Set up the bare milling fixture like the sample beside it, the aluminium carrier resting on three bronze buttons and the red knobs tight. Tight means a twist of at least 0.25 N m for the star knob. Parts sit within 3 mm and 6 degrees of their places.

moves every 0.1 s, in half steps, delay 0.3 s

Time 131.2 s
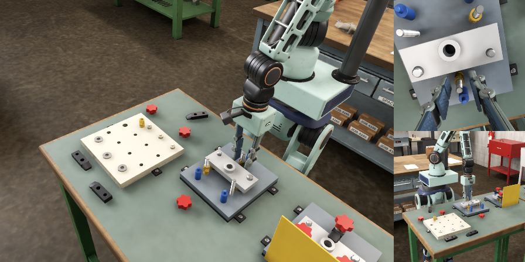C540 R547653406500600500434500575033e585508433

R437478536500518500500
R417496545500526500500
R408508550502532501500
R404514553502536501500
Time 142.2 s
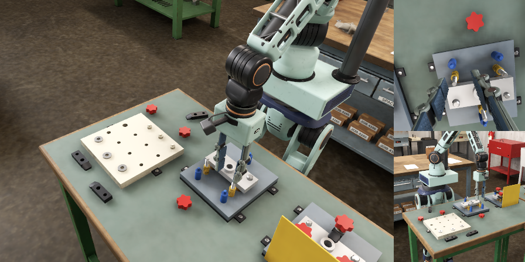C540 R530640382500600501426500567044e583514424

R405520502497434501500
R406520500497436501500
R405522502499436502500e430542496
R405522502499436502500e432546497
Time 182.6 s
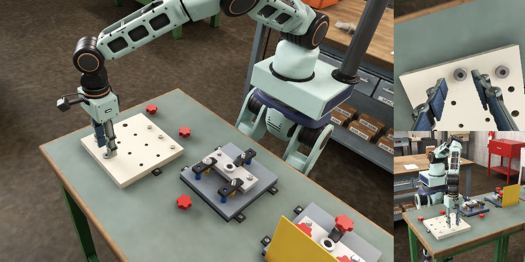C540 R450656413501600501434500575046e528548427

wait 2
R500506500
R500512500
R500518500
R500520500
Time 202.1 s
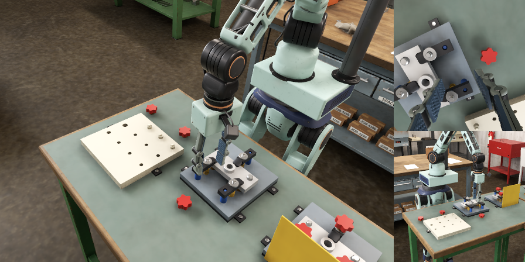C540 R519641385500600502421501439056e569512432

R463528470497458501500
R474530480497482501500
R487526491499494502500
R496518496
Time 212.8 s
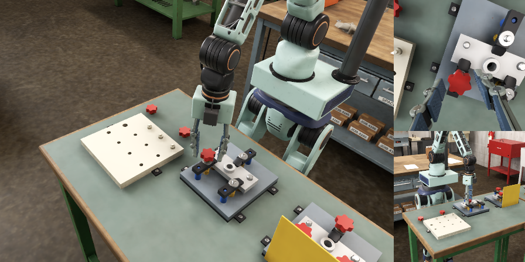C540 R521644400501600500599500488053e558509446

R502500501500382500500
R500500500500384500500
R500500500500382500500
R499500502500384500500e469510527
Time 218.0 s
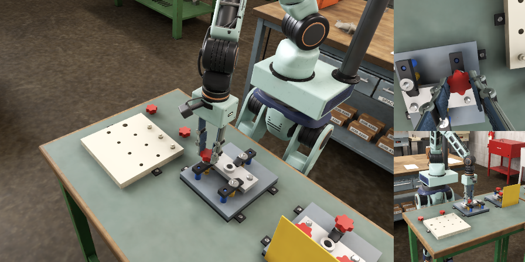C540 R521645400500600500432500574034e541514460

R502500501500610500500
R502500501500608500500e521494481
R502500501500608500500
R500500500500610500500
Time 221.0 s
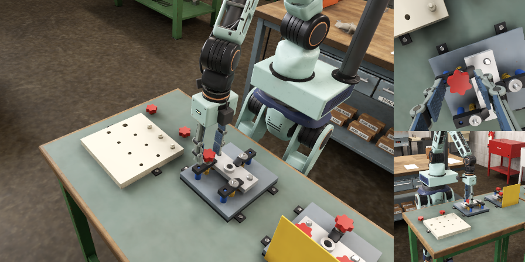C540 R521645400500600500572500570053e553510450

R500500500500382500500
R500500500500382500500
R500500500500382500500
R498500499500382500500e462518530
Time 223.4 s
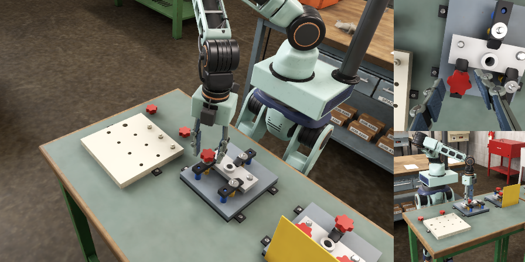C540 R521645400501600500593499463053e513542481

R500500500500500500460
R500500500500500500460
R500500500500500500460
R502500501500500500465
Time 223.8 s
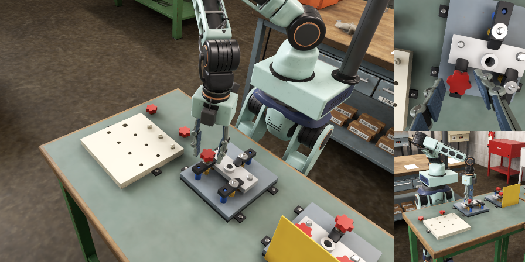C540 R521645400501600500593500463049e513542481

hold
R500500500500508500500
R500502500500550500500
R500502500500596500500e518470487
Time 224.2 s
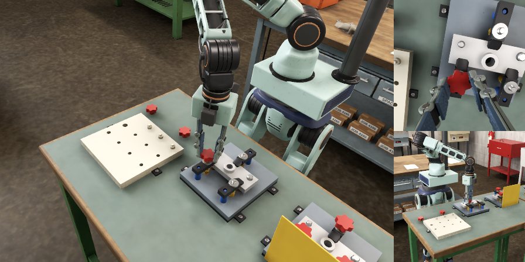C540 R521645400500600500593500463034e513542481

R500502500500614500500
R500502500500616500500
R500502500500618500500e526462479
R500502500500620500500
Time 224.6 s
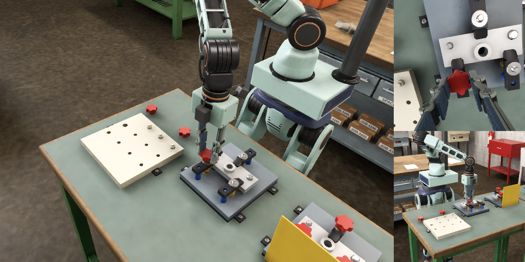C540 R521645400501600500556500417034e516536478

R500502500500620500500
R500502500500618500500e532466476
R500502500500616500500
R500502500500618500500
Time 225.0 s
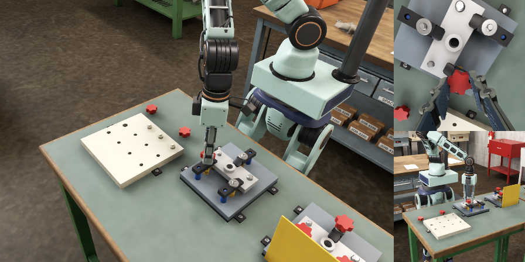C540 R521645400501600500481500402034e521530475

R500502500500620500500e537470471
R500502500500618500500
R500502500500616500500
R500502500500618500500e532478471
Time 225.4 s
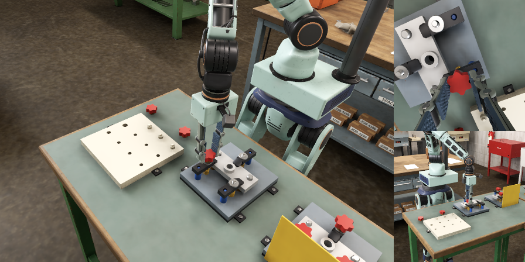C540 R521645400501600500411501454034e529522469

R500502500500618500500
R500502500500620500500
R500502500500616500500
R500502500500620500500e528490476
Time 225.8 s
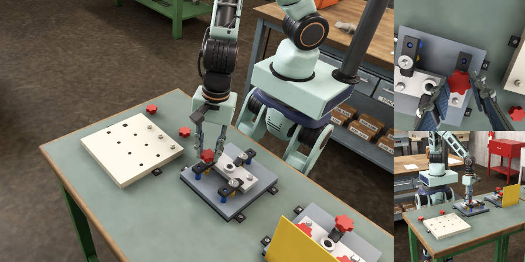C540 R521645400500600500414500551034e539515462

R500502500500618500500
R500502500500620500500
R500502500500618500500
R500502500500618500500
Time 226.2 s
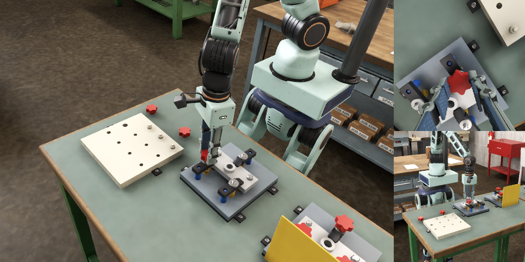C540 R521645400500600500486500599034e546512456

R500502500500616500500
R500502500500616500500e518496482
R500502500500618500500
R500502500500618500500
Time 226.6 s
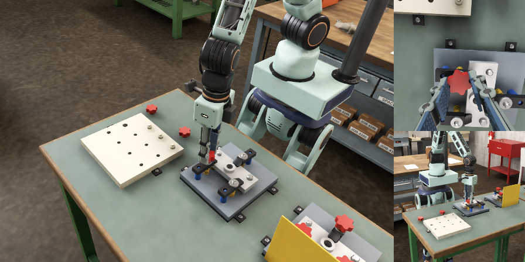C540 R521645400500600501560499580034e551510452

R500502500500618500500
R500502500500612500500
R500502500500568500500
R500502500500524500500
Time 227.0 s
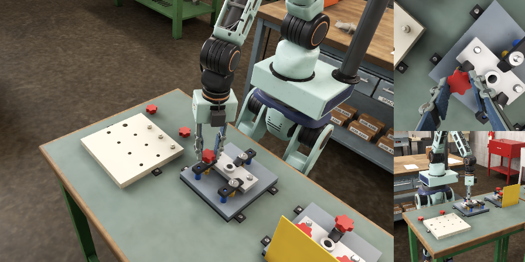C540 R521645400500600501600500504034e555510447

hold
hold
R500502500500498500519
hold
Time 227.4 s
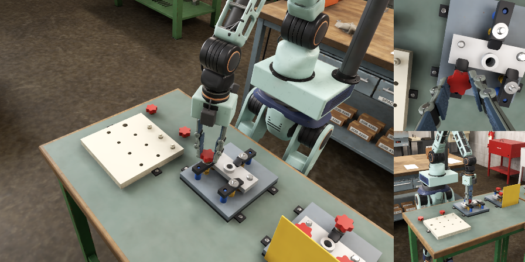C540 R521645400500600501593500462034e559509444

hold
hold
hold
hold
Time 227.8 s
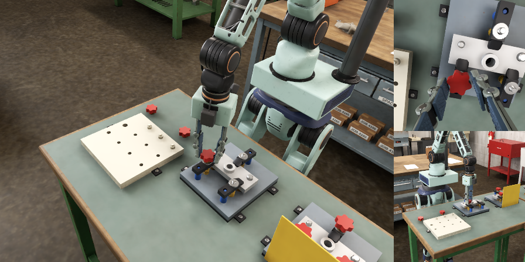C540 R521645400500600501593500463047e559509444

R500500500500492500500
R500500500500452500500
R500500500500406500500
R500500500498384499500
R500500500498380499500
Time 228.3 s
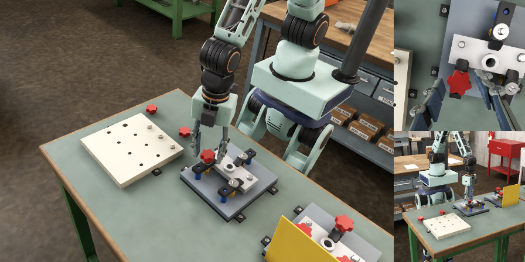C540 R521645400500600501594500465053e559509444

R500500500500382500500
R500500500500384500500e472506524
R500500500500380500500
R497500501500382500500
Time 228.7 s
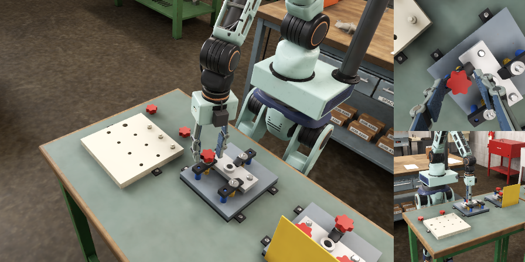C540 R521645400501600500590499543053e555510448

R500500500500384500500
R501500498500384500500e469510527
R500500500500382500500
R500500500500382500500
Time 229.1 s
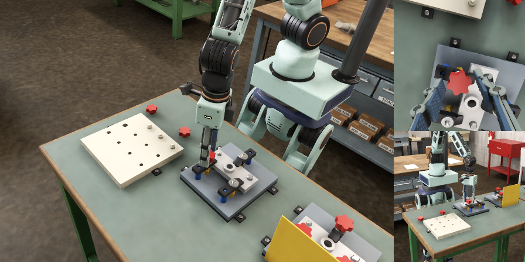C540 R521645400500600500523499597053e549511453

R500500500500382500500
R500500500500380500500e463518529
R500502500501382498500
R500502500501384498500
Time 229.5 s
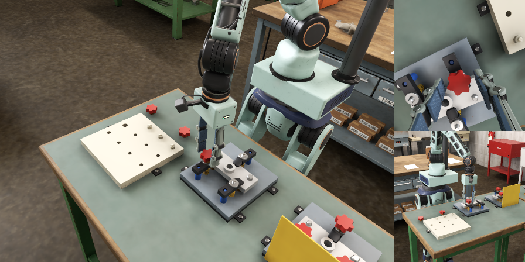C540 R521645400500600500439500580053e543513458

R500500500500382500500
R500500500500380500500e462528530
R500500500500382500500
R500500500500382500500
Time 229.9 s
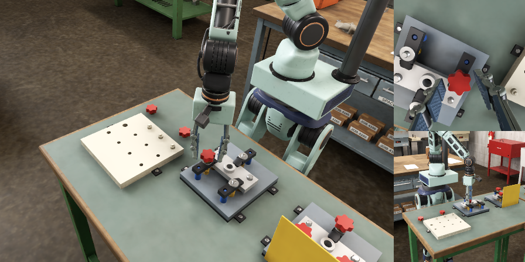C540 R521645400501600501400501502053e535517464

R502500501500384500500e463534529
R502502501500382500500
R500502500500382500500
R500500500500382500500
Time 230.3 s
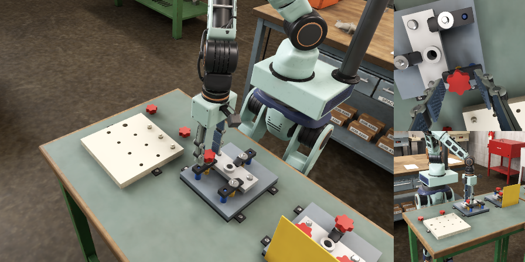C540 R521645400500600501445501416053e525525472

R500500500501380498500e466544523
R500500500501382498500
R498502499500382500500e470544519
R500500500500390500500
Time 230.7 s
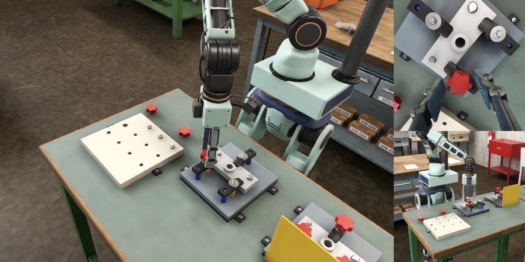C540 R522645400500600500521500402053e520531476

R500500500500432500500
R500500500500478500500
hold
hold
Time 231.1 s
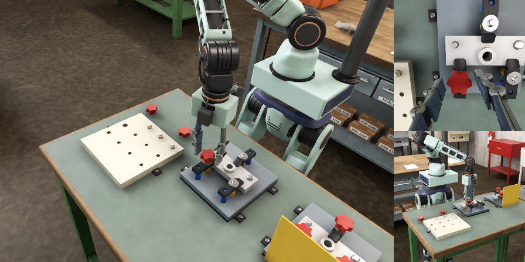C540 R521645400501600501591500459053e513541480

R500500500500500500460
R500500500500500500460
R500500500500500500460
R500500500500500500460
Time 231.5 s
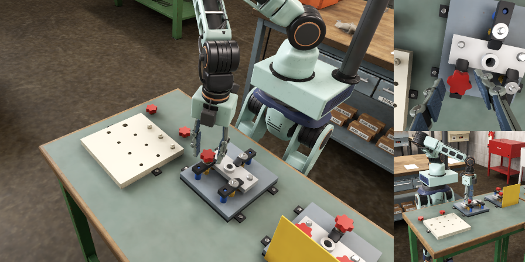C540 R521645400501600501593500463053e513541480

hold
hold
R500500500500508500500
R500502500500548500500
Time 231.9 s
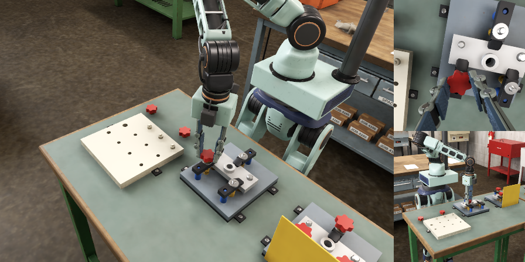C540 R521645400501600501593500463035e513541480

R500502500500592500500e516472490
R500502500500612500500
R500502500500614500500
R500502500500616500500e529462483
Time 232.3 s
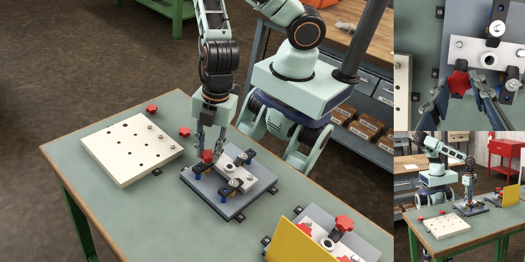C540 R521645400501600501581500441034e515538479

R500502500500616500500
R500500500502614501500e531464478
R500500500502614501500
R500500500502614501500
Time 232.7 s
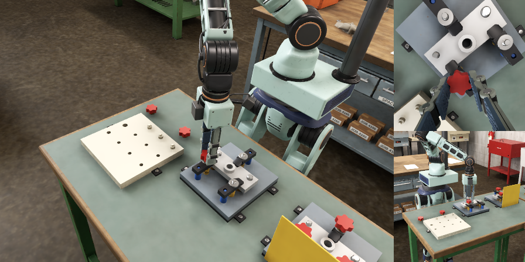C540 R521645400501600500518500402034e520532476

R500500500502612501500e533468474
R499500502502614501500
R499500502502614501500
R500500500502614501500e532476471
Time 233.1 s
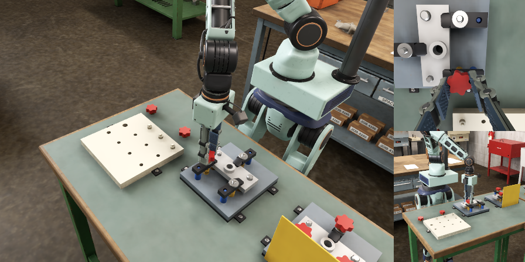C540 R521645400501600500437501422034e527524471

R500500500502614501500
R500500500502612501500
R500500500501614498500
R500500500501616498500
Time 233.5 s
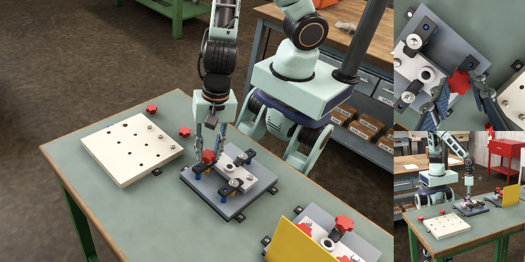C540 R521645400501600500400501499034e535518465

R500500500501616498500e528488476
R500500500501614498500
R500500500501614498500
R500500500501614498500e523492480
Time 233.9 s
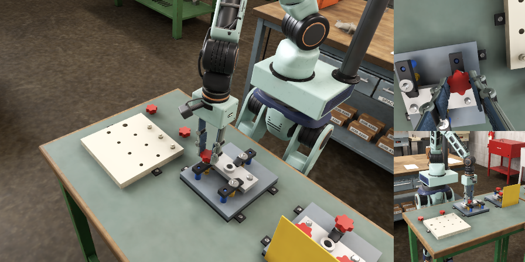C540 R521646400500600500443500582034e544513457

R500500500501614498500
R500500500501616498500
R500500500500612500500
R500500500498602499500e516496486
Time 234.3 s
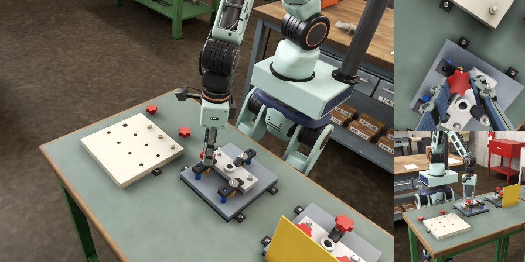C540 R521646400500600500525500597034e550511452

R500500500498594499500
R500500500498580499500
R500500500498566499500
R500500500498552499500
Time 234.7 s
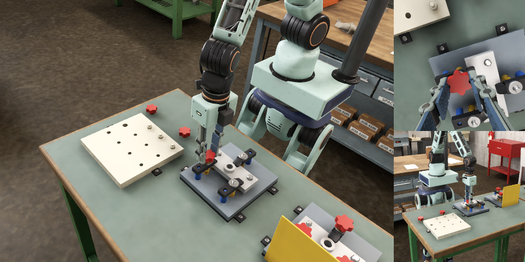C540 R521646400500600501583499555034e554510449

R500500500500540500500
R500500500500522500500
hold
hold
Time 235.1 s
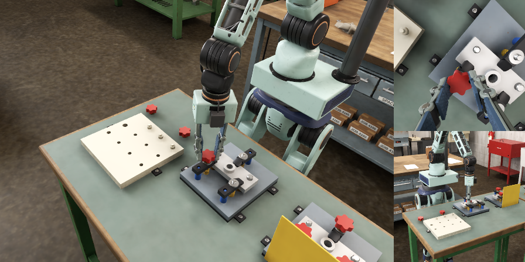C540 R521646400500600501600500508034e557510446

R500500500500504500519
hold
hold
hold
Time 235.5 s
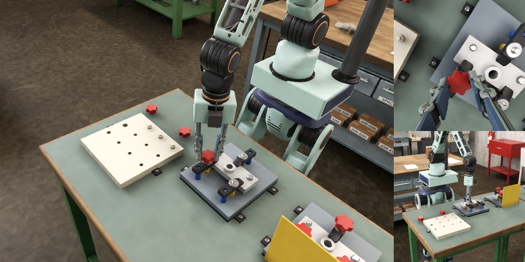C540 R521646400500600501600500500034e557509445

hold
hold
hold
hold
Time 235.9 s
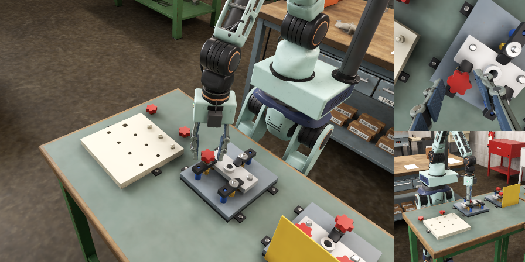C540 R521646400500600501600500498053e557509445

R500490500
R500478500
R498464508
R494458517500492500503
R487472536500470500500
R482492554500444500500
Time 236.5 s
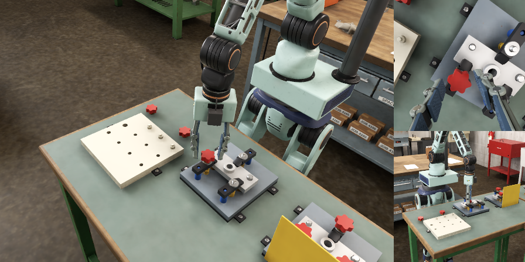C540 R521643400500600501600500498053e558509446

R481508555500418500500e480496539
R483514547501402498500
R483516543501394498500
R484516541500392500500
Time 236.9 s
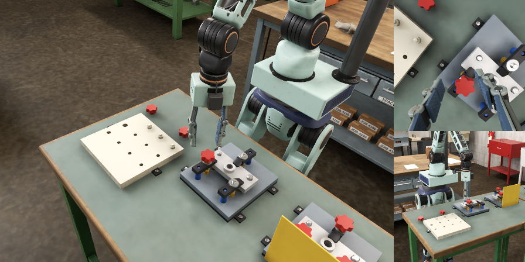C540 R519638408500600500598500521056e561505453

R487518543500390500500
R487518543502392501500
R485516539502394501500e475508537
R486516540500394500500
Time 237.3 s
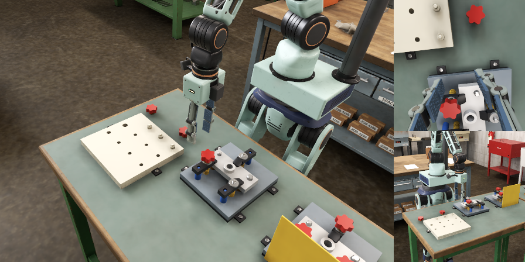C540 R515641417501600500556500583056e555506461

R486516542500394500500
R486516542500392500500
R487518540500392500500
R484518541502396501500
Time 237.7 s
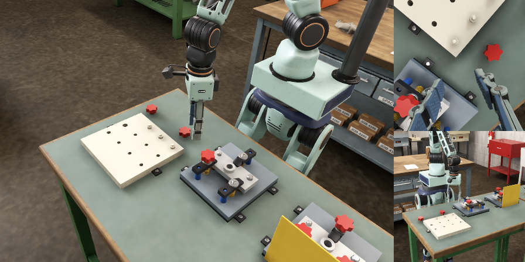C540 R512645426500600500478500597056e550507468

R485520544502404501500e470516546
R486522542503416499500e469520547
R486526540501440498500e476518535
R487528534500462500500e479516523
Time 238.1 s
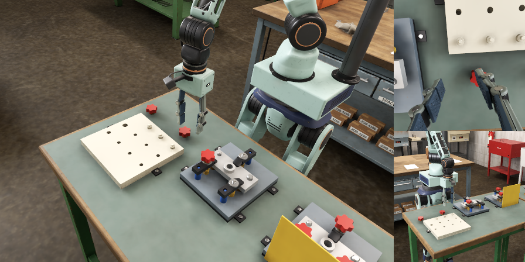C540 R509648435500600500414500552056e545509477

R493524523500482500500
R497516510
R498508504
hold
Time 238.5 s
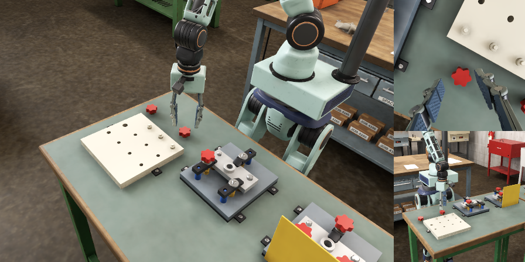C540 R506654444501600500400501506056e539514486

hold
hold
R501508498
R502516496
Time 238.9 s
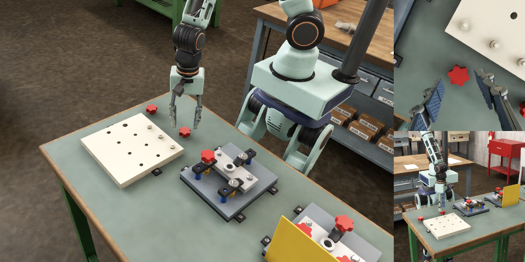C540 R506656445501600500400501504056e537515486

R501526498
R500530500
R500526500
R500518500501500503500
hold
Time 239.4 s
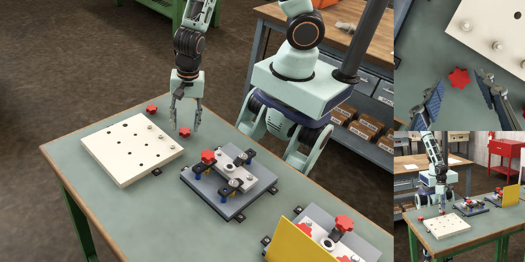C540 R506660445501600500400501504056e533517484

R501502498500500500500
R500500500
R500500500500500500460
R500500500500500500460
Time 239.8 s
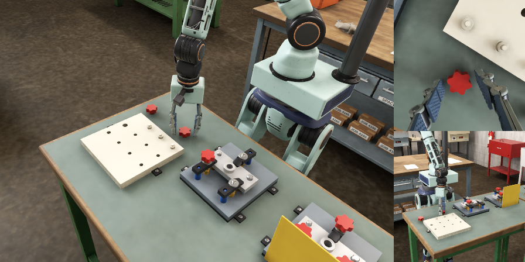C540 R506664445500600501400500504056e532518482

R500500500500500500460
R500500500500500500460
R500500500500500500490
R500500500500500500490
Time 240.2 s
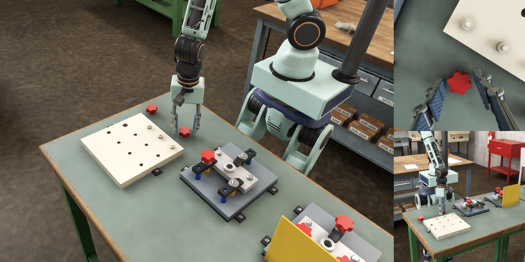C540 R506664445500600501400500504044e532518482

R500500500500500500490
hold
hold
hold
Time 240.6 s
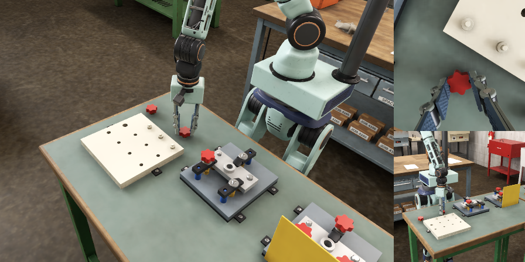C540 R506664445500600501400500504034e532518482

hold
R500490500
R501478498500498500500
R509462491500492500500
R520452483500482500500
R533450470500450500500
R541456463501420498500e524486519
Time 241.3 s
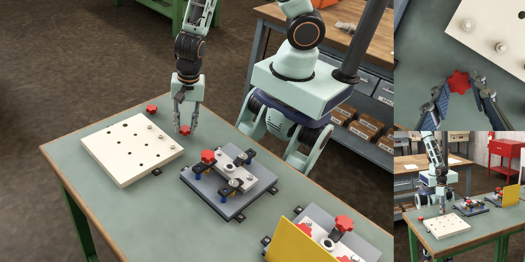C540 R506660445500600501400500502034e534517483

R540466464501404498500e509498522
R537476467501398498500e497504523
R534482468501396498500
R531484469501400498500
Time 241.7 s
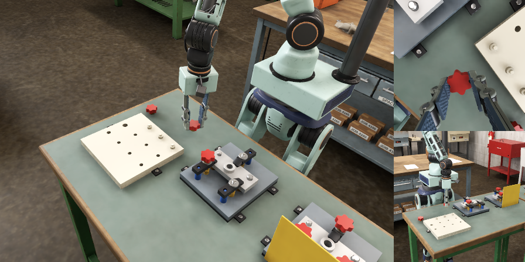C540 R513650438499600501409500459034e541512485

R531482469499400497500
R533482470499398497500
R533482470501396498500e474524521
R533482470501398498500
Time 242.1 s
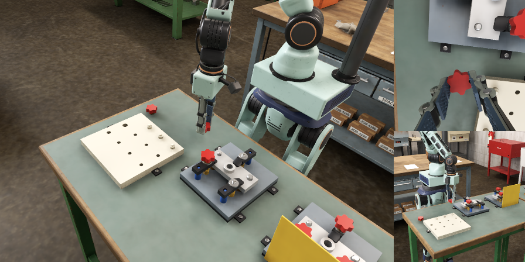C540 R521646431500600501464501407034e540513489

R533482470501398498500
R533484470498400499500
R532484467498400499500
R532482467501400498500
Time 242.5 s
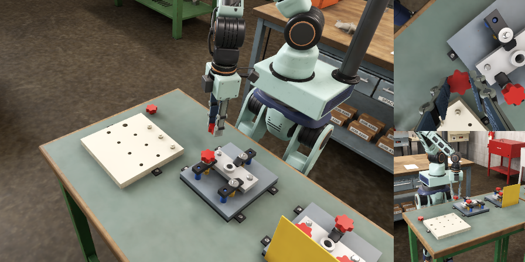C540 R528641424500600501541501409034e535518493

R535482466501398498500
R538484465501402498500e459540484
R542486461500414500500
R544492457500432500500
